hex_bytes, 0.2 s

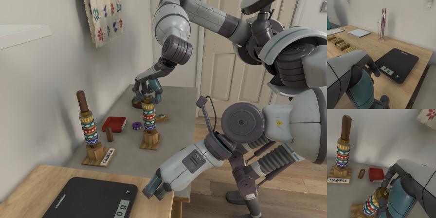R -76 391 733, -6 100 -6, -79 0 61, 15, tips 21 33 133, 28 82 135, 9 55 78. L -12 423 351, -35 87 35, 69 -1 72, 36, tips 23 -19 141, 23 -97 143, 8 -54 93. Camera 605, -1 50 86, 100 2 0

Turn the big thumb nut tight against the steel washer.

7FC7F97F487F8102E3CF58027B980B8008357FF800800800800801800800800800B25800800800800800800800800800
